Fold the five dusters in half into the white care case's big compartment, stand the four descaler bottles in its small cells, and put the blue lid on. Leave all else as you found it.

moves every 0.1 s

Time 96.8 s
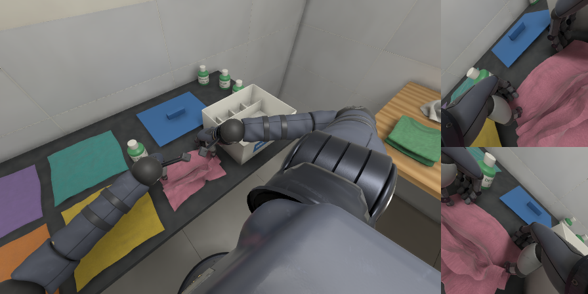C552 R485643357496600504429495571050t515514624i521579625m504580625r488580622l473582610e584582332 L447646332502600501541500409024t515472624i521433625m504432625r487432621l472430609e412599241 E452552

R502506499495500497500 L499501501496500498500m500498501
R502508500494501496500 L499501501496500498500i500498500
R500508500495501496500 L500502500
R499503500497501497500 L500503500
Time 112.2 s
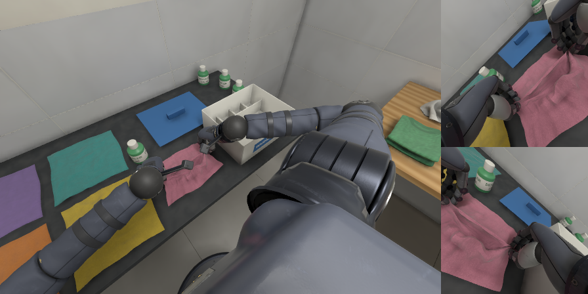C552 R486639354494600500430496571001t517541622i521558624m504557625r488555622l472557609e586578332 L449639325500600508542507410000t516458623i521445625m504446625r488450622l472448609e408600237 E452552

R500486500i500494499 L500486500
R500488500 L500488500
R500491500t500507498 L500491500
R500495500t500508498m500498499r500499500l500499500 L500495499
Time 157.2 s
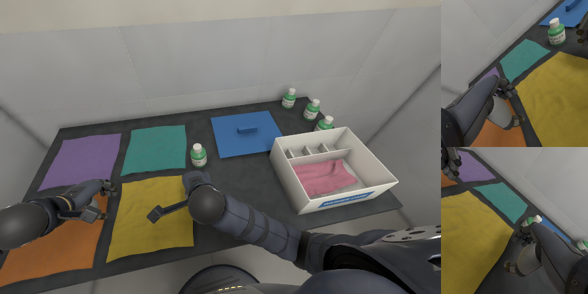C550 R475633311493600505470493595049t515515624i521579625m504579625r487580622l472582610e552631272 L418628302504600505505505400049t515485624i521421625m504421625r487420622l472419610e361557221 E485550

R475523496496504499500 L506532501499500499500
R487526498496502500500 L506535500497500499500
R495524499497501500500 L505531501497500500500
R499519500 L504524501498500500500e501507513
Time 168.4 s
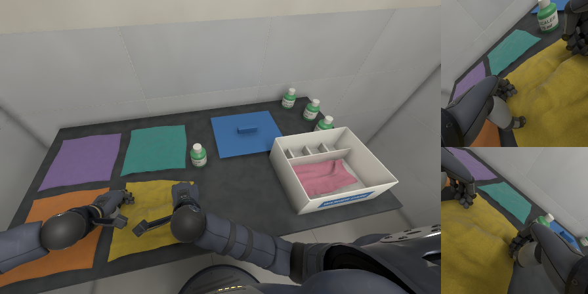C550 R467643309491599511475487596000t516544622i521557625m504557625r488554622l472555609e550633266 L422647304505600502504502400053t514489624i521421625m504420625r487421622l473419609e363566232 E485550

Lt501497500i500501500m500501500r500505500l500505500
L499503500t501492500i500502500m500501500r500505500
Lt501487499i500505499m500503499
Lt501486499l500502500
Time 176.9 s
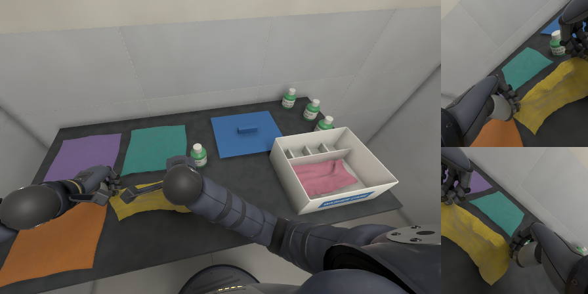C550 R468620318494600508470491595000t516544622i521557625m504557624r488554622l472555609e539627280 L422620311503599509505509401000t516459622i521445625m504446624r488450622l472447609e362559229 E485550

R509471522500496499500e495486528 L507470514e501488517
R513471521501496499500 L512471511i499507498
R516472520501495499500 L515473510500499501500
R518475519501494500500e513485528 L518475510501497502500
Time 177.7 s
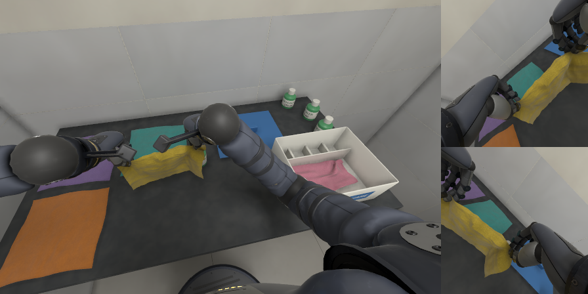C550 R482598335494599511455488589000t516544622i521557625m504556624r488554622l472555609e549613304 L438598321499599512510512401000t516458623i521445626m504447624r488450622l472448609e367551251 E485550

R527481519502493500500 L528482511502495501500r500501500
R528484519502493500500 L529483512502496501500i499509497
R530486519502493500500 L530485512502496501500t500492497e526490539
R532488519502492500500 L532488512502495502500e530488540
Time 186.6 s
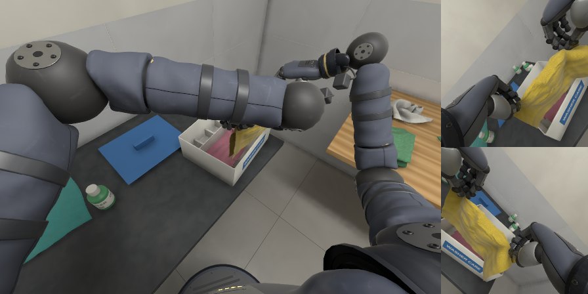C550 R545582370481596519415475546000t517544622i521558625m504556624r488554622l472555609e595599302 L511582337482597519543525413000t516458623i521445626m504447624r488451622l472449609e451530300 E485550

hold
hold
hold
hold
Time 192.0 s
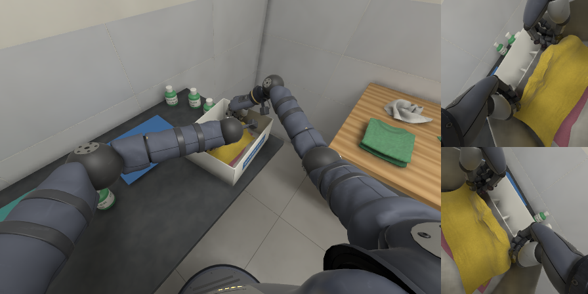C550 R516632397495599514402492516000t517544622i521558625m504556624r488554622l472555609e566598316 L489632360486599500548507412000t516458623i521445626m504447624r488451622l472449609e437575299 E485550

hold
R501498500500499501500t500504499 L500499499t500493497i499508497m500501500r500499500l500499500
R501496500t499497501i500499500m500503501r500504500l500504501 L500497498501499501500t499499499i500503498m500498500r500495500l500495500
Rt499486502i500507500m500509501r500508499l500511501 L500497499t499512501i500491499m500488501r500487500l499487501
Rt499483502i500509500m500511501r500513500 Lt499515501i500488500m500487501r500483501l500484500
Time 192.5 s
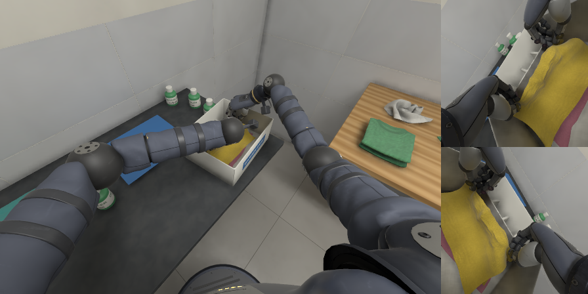C550 R516631397494599514402492515000t516543623i521558625m504558624r488555622l472557609e566598316 L489631359485599501548508413000t516459623i521445625m504446624r488449621l472446609e438574299 E485550

Ri500509501m500508501r500511500 Lt499515501i500487500m500488501r500489500l500489500
Rl501506499 Lt500507501r500492500l501493499
Li500498500l500496500
hold
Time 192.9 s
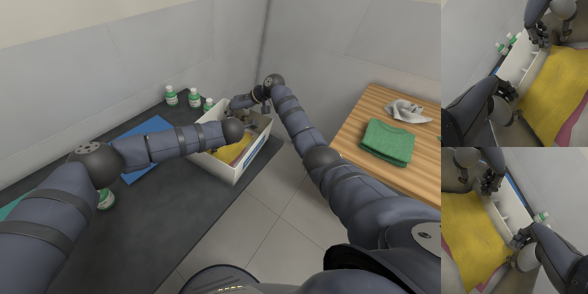C550 R516631397494599514402492515025t515527624i521567626m504567625r487568622l473569609e566598316 L489631359485599501549508413027t515474625i521432625m504433625r487433622l472431609e438574299 E485550

Rl500501500 Ll500499500
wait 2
R500494499 L500494500l500499500
R500487499500500499500t500498500i500502500m500502500r500502500l500502500 L501486500499501499500t500502500i500498500m500498500r500498500l500498500
R501478499499500498500 L501478499
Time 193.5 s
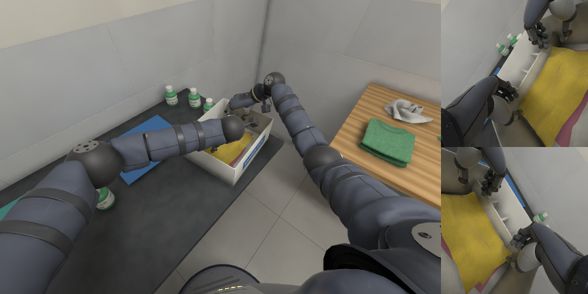C550 R516629397494599514402492515027t515526624i521568626m504568625r487568622l473570609e566597317 L490629359485599500548508413027t515474625i521432625m504432625r487432622l472430609e437573300 E485550

R502473498t500496500i500504500m500504500r500504500l500504500 L502473498499500498500t500504500i500497500m500497500r500496500l500496500
R504471498498501500500t500496500 L504471496500499498500i500497500m500497500l500496500
R507471497i500503500m500503500r500503500l500503500 L505472494501498499500t500503500i500497500m500497500r500497500e499485503
R511473497498502501500t500494500i500506500m500506500r500506500l500506500 L507473492502497499500t500506500i500494500m500494500r500494500l500494500
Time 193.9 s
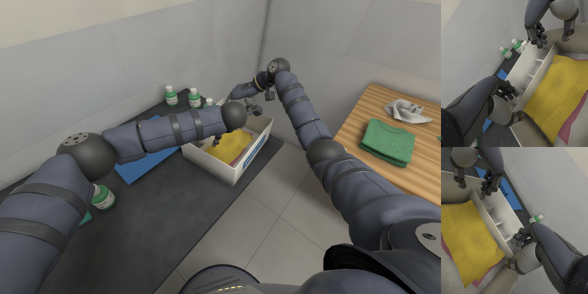C550 R518617396495599512402493516035t515522624i521572626m504572625r487572622l473574609e568593319 L491617358488599501549507413034t515478625i521429625m504428625r487428622l472426609e436568301 E485550

R513475496497504501500t500497500i500503500m500503500r500503500l500503500 L508475490502496498500t500503500i500497500m500497500r500497500l500497500e502484503
R511479496497504501500t500493500i500506500m500506500r500506500l500506500 L507480490502497498500t500507500i500494500m500494500r500494500l500494500e501487502
R509486497498503501500r500504500 L505485492501498499500e502486502
R505493499t500496500 L503493495m500496500e501491501
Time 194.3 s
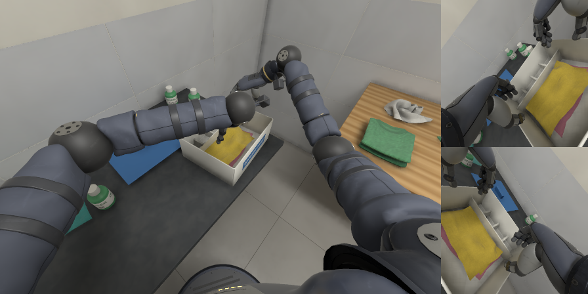C550 R523608395494599509403492521047t515516624i521578626m504578625r487578622l472580609e571591319 L494608354490599503553508416047t515484625i521422625m504422625r487422622l472419609e437562302 E485550

L501498498500499500500e502495501
R500500500
hold
L501500500t500496500i500503500m500504500r500503500l500503500
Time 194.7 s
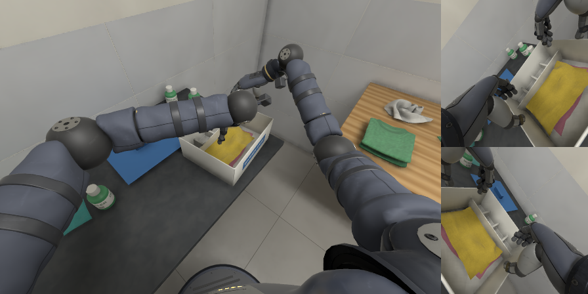C550 R523607395494599508403492522049t515514624i521579626m504579625r487580622l472581609e571591319 L494608354490599503554508416050t515486625i521421625m504421625r487421622l472419609e437560302 E485550

R501498500 L505502498501499498500t500494499i500502500m500501500
R502496501 L511506496501497497500t500495500i500503500m500503500r500503500
R503493501 L517512493501496496500t500495500i500505500m500505500r500505500l500505500
R504490501 L520517492500495495500t500492500i500509500m500509500r500505500l500509500
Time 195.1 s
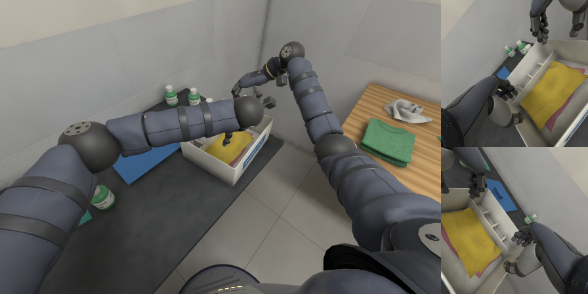C550 R524606395494599508403492522049t515514624i521579626m504579625r487580622l472581609e572590320 L500611352495600503558506419038t515479625i521426625m504426625r487426622l472424609e440563302 E485550

R504487500 L518522493500495495500t500496500i500505500m500507500r500506500l500506500
R503486499 L513526495499495497500t500496500i500505500m500505500r500506500l501505500
R502487498 L508529497498496498500t500496500i500505500m500505500r500506500l501505500
R502488498 L505529498498497498500r500505500
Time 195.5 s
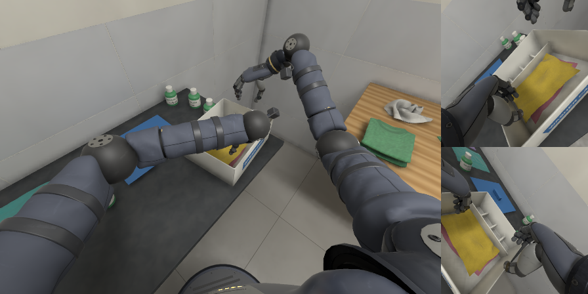C550 R525600395494599508403492522049t515514624i521579626m504579625r487580622l472581609e572587321 L505623350499600501563502423025t515474625i521434625m504433625r487433622l473431609e446570301 E485550

R502490499 L503524499i500501500m500501500
R501493499 L501517499499499499500t501493498i500503499m500502499e502506498
L500509499t500498500i500501500m500501500
R500499499 Lt500495498i500504499m500502499
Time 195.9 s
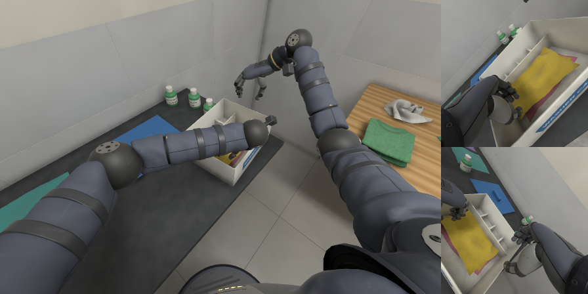C550 R526598394494599508403492522049t515514624i521579626m504579625r487580622l472581609e573586321 L506629349500600500565500424018t516469624i521436625m504435625r487435622l473433609e447574299 E485550

Lt500492498i500505499m500503499
Lt500502500i500499500m500500501
Lt500505502i500497501m500499501
hold
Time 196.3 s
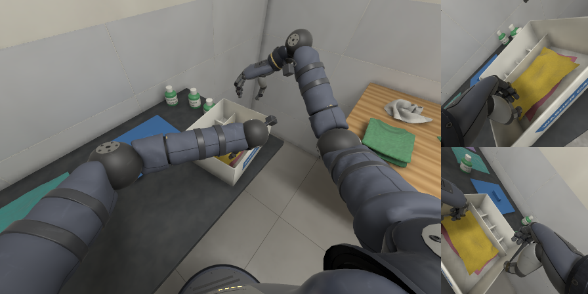C550 R526598394494599508403492522049t515514624i521579626m504579625r487580622l472581609e573586321 L506629349500600500564500424018t515469624i521436625m504436625r487435622l473433609e447574299 E485550

hold
L498500499
L496500497
L493500495
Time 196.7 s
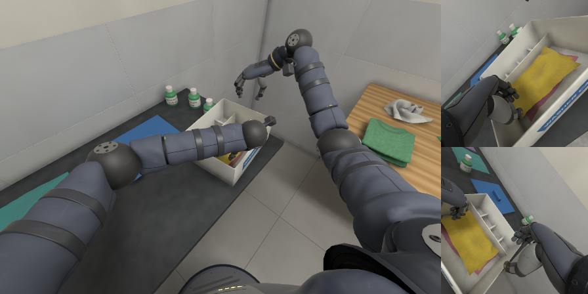C550 R526598394494599508403492522049t515514624i521579626m504579625r487580622l472581609e573586321 L505629349500600500564500424021t515471625i521436625m504435625r487435622l473433609e446574299 E485550

L493500495
L493500495
L493500495
L492500495
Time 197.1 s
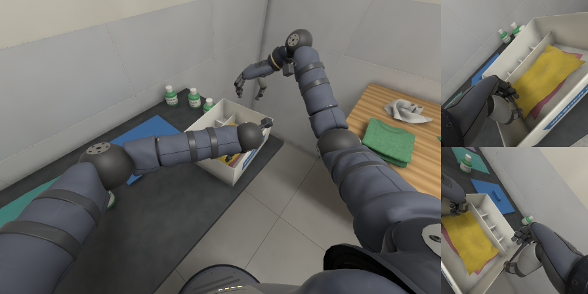C550 R526598394494599508403492522049t515514624i521579626m504579625r487580622l472581609e572586321 L502629347500600500564500423021t515471625i521436625m504435625r487435622l475433609e443575299 E485550

L492500494500500500500l498499500
L491500493l496500500
L490500493
L490500493l494499500
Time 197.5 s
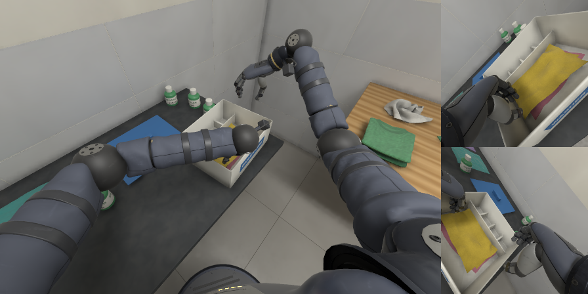C550 R526598394494599508403492522049t515514624i521579626m504579625r487580622l472581609e572586321 L499629344500600500564500423021t515471625i521436625m504435625r487435622l477433609e439575299 E485550

L490500493
L489500493l493499500
L490500493
L492500494l492499501
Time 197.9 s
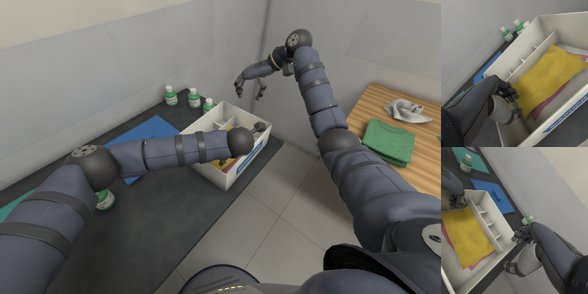C550 R526598394494599508403492522049t515514624i521579626m504579625r487580622l472581609e572586321 L497629343500600500564500423021t515471625i521436625m504435625r487435622l476433609e435576298 E485550

L494500496
L496500497
Ll493500500
Ll493501500
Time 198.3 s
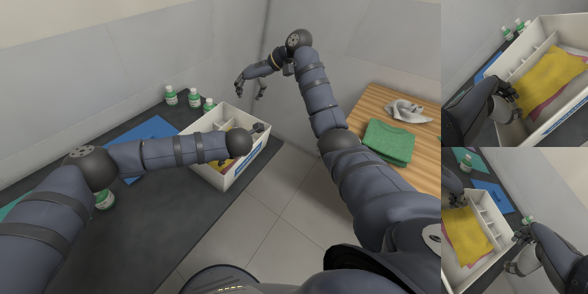C550 R526598394494599508403492522049t515514624i521579626m504579625r487580622l472581609e572586321 L496629342500600500564500423021t515471625i521436625m504435625r487435622l473432609e435576298 E485550

hold
hold
hold
Ll496501500
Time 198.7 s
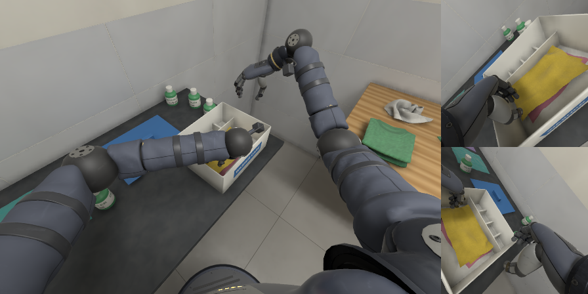C550 R526598394494599508403492522049t515514624i521579626m504579625r487580622l472581609e573586321 L496629342500600500564500423021t515471625i521436625m504435625r487435622l470433609e434576298 E485550

hold
hold
Ll498501500
Ll499501500
Ll499502500
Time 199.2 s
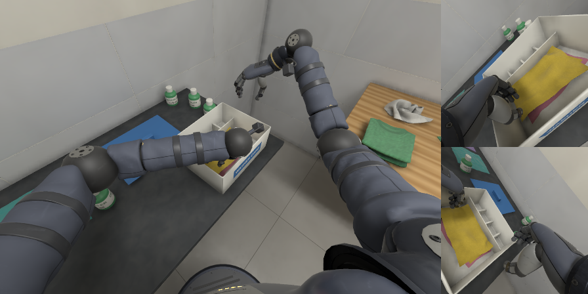C550 R526598394494599508403492522049t515514624i521579626m504579625r487580622l472581609e573586321 L495629342500600500564500423021t515471625i521436625m504435625r487435622l468434609e435576298 E485550

Ll500502500
R498499501 L500494500
R496497501 L501487502t500501500i500498500m500498500r500499500l501500500e501490503
R492496501 L500479503l501498500
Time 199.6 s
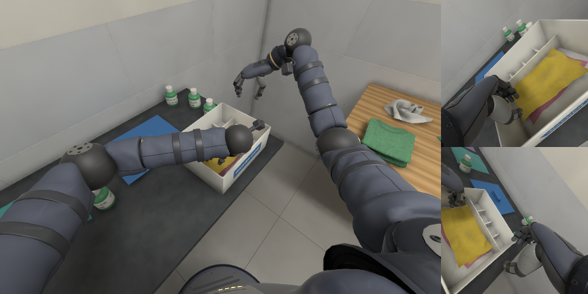C550 R525597395494599508403492522049t515514624i521579626m504579625r487580622l472581609e572586322 L496625343500600500564500423022t515472625i521435625m504435625r487435622l469435609e435575299 E485550

R489495502500501501500 L498472503t500502500r500498500l503497500
R484495502498504501500 L490464502501502501500t500504500i500496500m500496500r500496500l501494500e489472505
R480495502496507502500 L482459502502504501500t500502500i500499500m500499500r500498500l502496500e480458505
R474496500496510502500 L471464502502506502500t500506500i500494500m500494500r500494500l501493500e470450501
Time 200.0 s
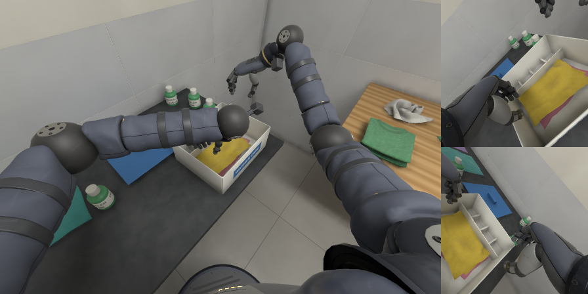C550 R517595395492600505405491529049t515514624i521579626m504579625r487580622l472581609e568585323 L490610344499600502561502421028t515475625i521432625m504432625r487431622l472430609e430563301 E485550

R469497499497513502500 L464472503502508501500t500501500i500499500m500499500r500499500l501498500e461462494
R466498497498515501500 L458482506502509501500t500507500i500493500m500493500r500493500l501493500e457477489
R464499495498516501500i500501500m500501500r500501500l500501500 L455490509502509501500t500501500i500499500m500499500r500499500l500499500
R463501494499516501500 L454494511502510501500t500507500i500494500m500494500r500494500l500494500
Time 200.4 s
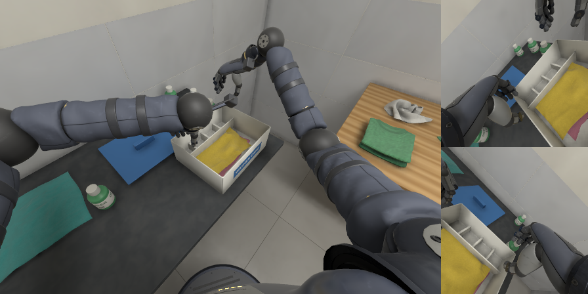C550 R503595394491600503414491549050t515514624i521579626m504579625r487580622l472582609e562588323 L472603347498600506550506414037t515479625i521427625m504427626r487426622l473424610e412551297 E485550

R464500494499517501500t500499500l500501500 L453494513501510501500t500501500i500499500m500499500r500499500l500499500
R466501492499517501500 L453496513501510500500t500506500i500494500m500494500r500494500l500494500
R467501491500516501500i500501500m500501500r500501500l500501500 L453496514502510500500t500501500i500499500m500499500r500499500l500499500e461497474
R468502491500515501500e490503498 L453497514502510500500t500505500i500495500m500495500r500495500l500495500e464496473
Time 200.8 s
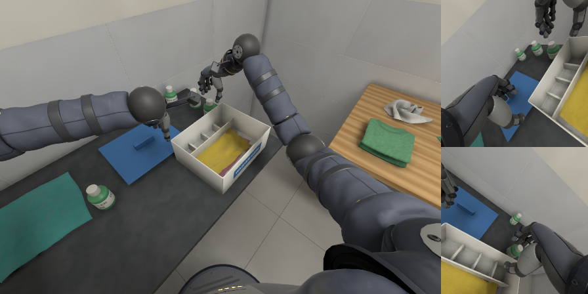C550 R488596391491599505428490569051t515514624i521580626m504580625r487581622l472583609e554592321 L453602353498600508537508407046t515483625i521423625m504423626r487422622l473420610e394551286 E485550

R469502491500515501500t500499500e479507497 L453497515501510500500t500501500i500499500m500499500r500499500l500499500e468497473
R471503491500516500500e480505498 L454498516501510500500t500504500i500496500m500496500r500496500l500497500e472500474
R470503490500516500500t500499500i500501500m500501500r500501500l500501500e487497501 L454498517501510500500t500502500i500499500m500499500r500499500e476501475
R471503490500515500500e494490505 L453499517501510500500t500503500i500497500m500498500r500497500l500497500e480502477
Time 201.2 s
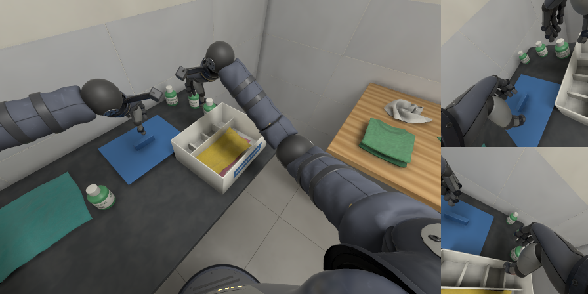C550 R476597387492599507446490583053t515513624i521581626m504581625r487581622l472584609e548592321 L433601360499600509522509403052t515487625i521420625m504419626r487419622l473417610e382549275 E485550

R472504490500515501500t500499500r500501500e489491504 L454499518501510500500e483502480
R473505490500515500500e481496500 L455499518501509500500m500498500e487502483
R473505489500514500500t500499500i500501500m500501500r500501500l500501500 L455500518501509500500e490503486
R475505489500513500500 L459500517501509500500e494503491
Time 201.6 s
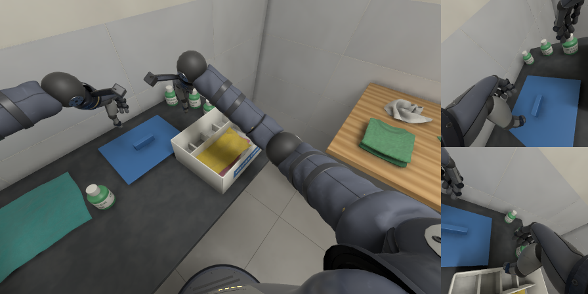C550 R464598383493599508465490593055t515512624i521581626m504582625r487582622l472585609e540590322 L413601368501599510509510401055t515488625i521418625m504418626r487418622l473415610e376550268 E485550

R480504491501511500500 L465499514501508500500e496502494
R486504493501508500500 L475499511501506500500e499501496
R491503495500506500500 L482499508501504500500
R495502497500504499500 L491500504
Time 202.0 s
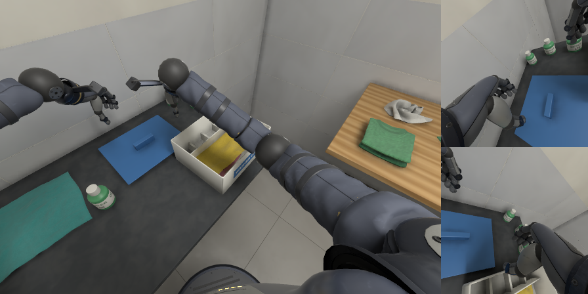C550 R458600380495599510476489596055t515512624i521582626m504582625r487583622l472585609e533590320 L403600372502599511501511401055t515488625i521418625m504418626r487418622l473415610e375551267 E485550

hold
R500500500500500500500 L500500500
R500499500
hold
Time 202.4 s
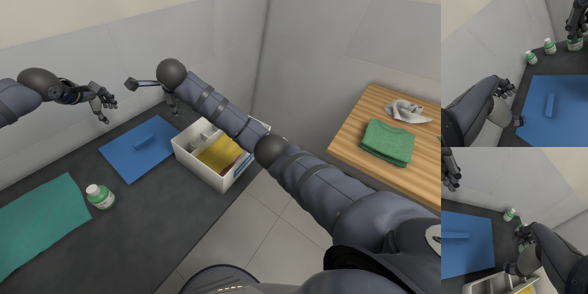C550 R458600380495599510476489597055t515512624i521582626m504582625r487583622l472585609e532590320 L403600372502599511501511401055t515488625i521418625m504418626r487418622l473415610e375551267 E485550

hold
B500500502
B500500510
B500500522
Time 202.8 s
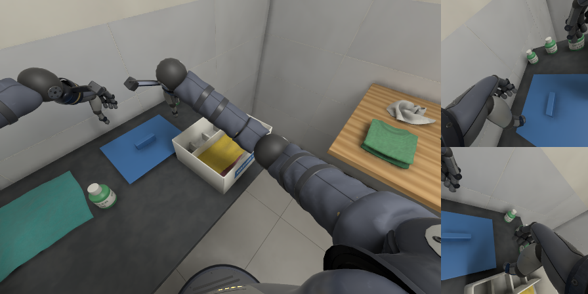C550 R458600380495599510476489597055t515512624i521582626m504582625r487583622l472585609e533590319 L403600372502599511501511401055t515488625i521418625m504418626r487418622l473415610e375551268 E485550

R499500499 L498500499 B500500536
B500500548
R497500498 L497500498 B500500559
B500500567
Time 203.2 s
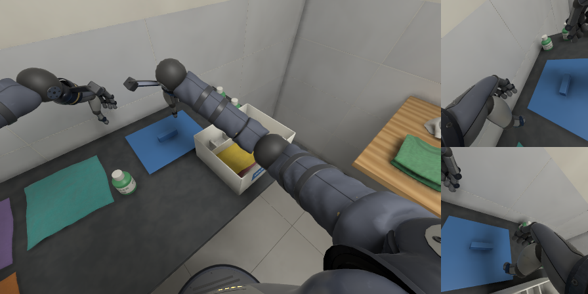C550 R458600380495599510476489597055t515512624i521582626m504582625r487583622l472585609e535590319 L403601372502599511501511401055t515488625i521418625m504418626r487418622l473415610e376551270 E485550

B500500572
R500499500 L500500499 B500500576
B500500577
B500500577
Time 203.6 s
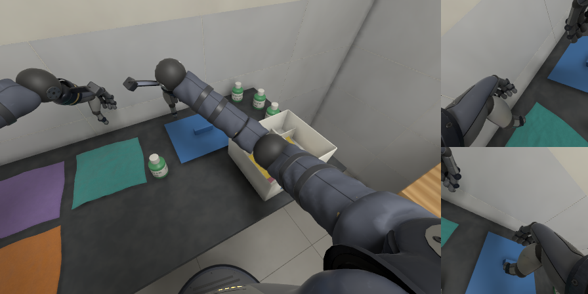C550 R457600380495599510476490597055t515512624i521582626m504582625r487583622l472585609e535589319 L403601372502599511501511401055t515488625i521418625m504418626r487418622l473415610e377551270 E485550

B500500573
B500500568
L501499500 B500500560
B500500550
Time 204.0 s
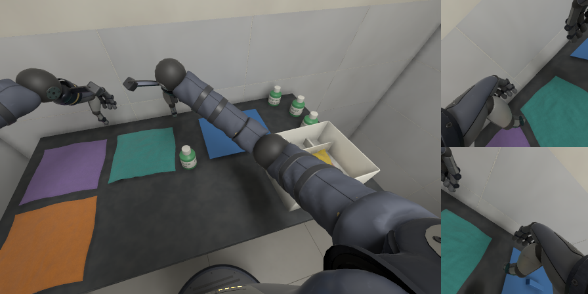C550 R458600380495599510476489597055t515512624i521582626m504582625r487583622l472585609e532589320 L403601372502599511501511401055t515488625i521418625m504418626r487418622l473415610e375551266 E485550

B500500538
R502500500 L502499501 B500500526
B500500513
R503500501 L503500501
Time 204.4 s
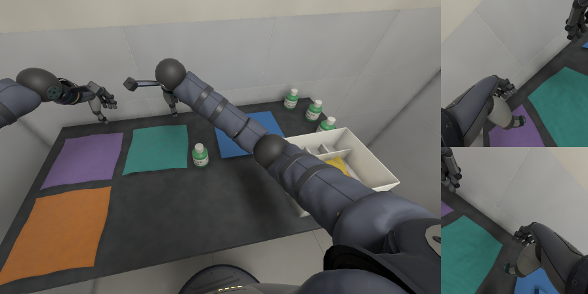C550 R458600380495599510476489597055t515512624i521582626m504582625r487583622l472585609e532590320 L403601372502599511501511401055t515488625i521418625m504418626r487418622l473415610e375551267 E485550

hold
hold
hold
hold
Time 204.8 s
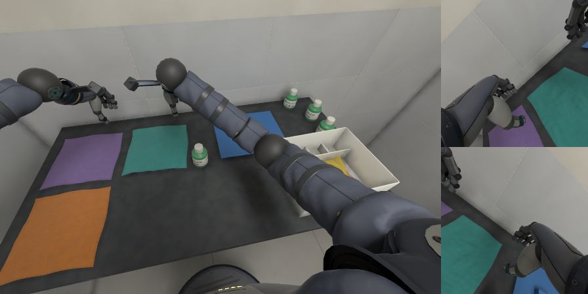C550 R458600380495599510476489597055t515512624i521582626m504582625r487583622l472585609e532590320 L403601372502599511501511401055t515488625i521418625m504418626r487418622l473415610e375551267 E485550

R499506500 L501505500
R499513500499500500500 L503512501499500499500
R499521499498500500500 L504521502498500499500
R498527499497500500500 L505526502497500499500
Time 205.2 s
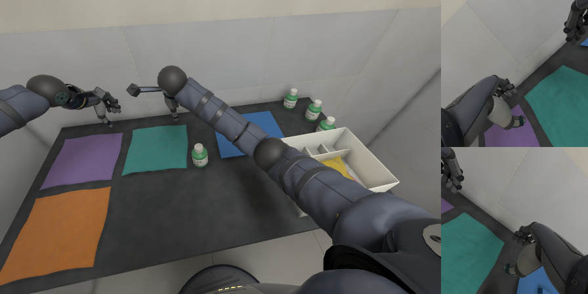C550 R458605380495600508476491597055t515512624i521582626m504582625r487583622l472585609e532592319 L404605373503599510501510400055t515488625i521418625m504418626r487418622l473415610e376553268 E485550

R497534500497500500500 L505534502497501499500
R496540500497500501500 L505539502497501499500
R496543499497500501500 L506542502497500499500e509515510
R497544499497499500500 L505542502497500499500
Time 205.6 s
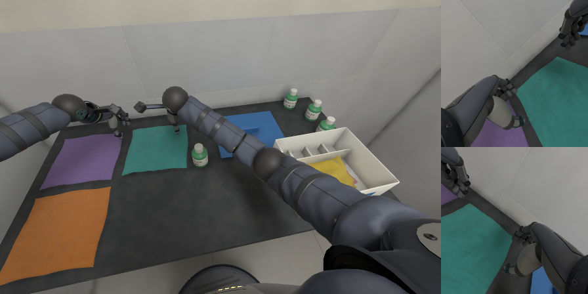C550 R456623379494600503476496597055t515512624i521582626m504582625r487583622l472585609e532597315 L407623373505600504500504400055t515488625i521418625m504418626r487418622l473415610e379560271 E485550

R498543500 L504542501
R498542500499500500500 L503542500499500500500
R497537499 L503537501499500500500
R498530499499500500500 L502531501
